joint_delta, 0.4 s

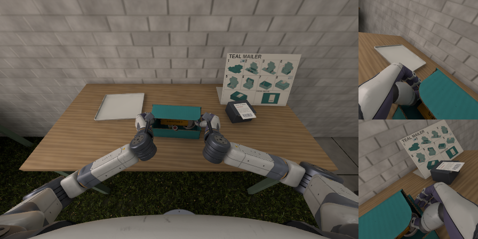R joints 35 38 -67 129 -15 -89 144, 520 -98 900, 68 50 -54, 59 -80 0, 30, tips 15 25 125, 21 69 125, 4 70 125, -13 69 122, -28 71 109. L joints 24 34 -56 125 -25 -85 140, 543 124 891, 76 -43 -49, -51 -86 -3, 0, tips 19 -42 124, 21 -59 126, 4 -56 127, -12 -50 121, -27 -50 109. Torso joints 657. Base. Head 0 50. Camera 127 1 1365, 64 0 -77, 0 -100 0

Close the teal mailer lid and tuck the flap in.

R522697518549635798449528t500485500i500515500m500515500r500515500l500515500 L499502500499503506502499t498489496i500509497m500506497r500500500l500500499 B500500500
